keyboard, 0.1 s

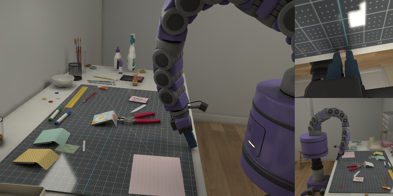R 204 497 872, 45 89 -5, 9 1 100, 9. Base. Camera 524, 3 35 93, 100 -7 0

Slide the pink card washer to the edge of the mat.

> f2
